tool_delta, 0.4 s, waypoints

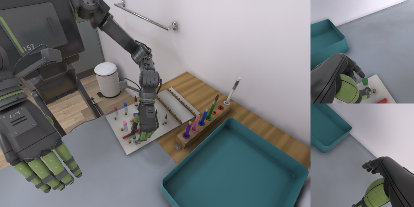R -196 325 151, 0 100 0, 70 0 -71, 96, tips 15 -12 123, 21 106 124, 4 106 125, -13 107 122, -28 104 102. L -65 513 310, -43 88 -20, -43 -1 90, 14, tips 15 -26 124, 15 -67 125, 7 -43 74, -10 -40 66, -21 -39 60. Base. Camera 570, 2 73 69, 100 -2 0

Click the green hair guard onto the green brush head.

R500500500 L494500513500500500491t500493500i501507500m500500500r500500500l500499500 B500500500
